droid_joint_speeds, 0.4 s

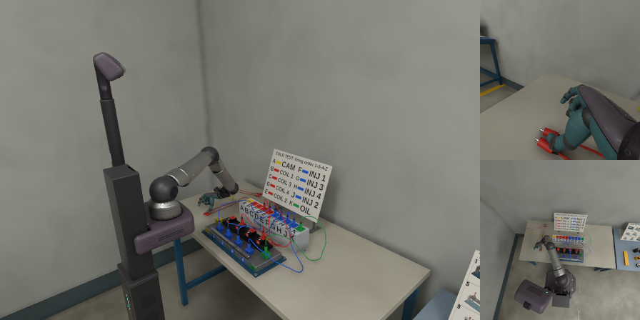R joints -25 83 0 57 -119 -72 76, 443 378 31, -52 14 -84, -12 96 24, 45, tips 15 6 121, 15 88 122, 6 43 74, -10 40 66, -21 39 59. Torso joints 806. Base. Camera -355 -1091 903, 57 76 -32, 79 -61 -4

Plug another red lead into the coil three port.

[0.09, 0.02, 0.02, 0.03, -0.05, -0.02, -0.07, 0.53, 0.005, -0.002, 0.000, 0.000, 0.000, 0.000, 0.000, 0.000, 0.000, 0.000, 0.000, 0.000, 0.000, 0.000, 0.000, 0.002, 0.000, 0.000, 0.000]
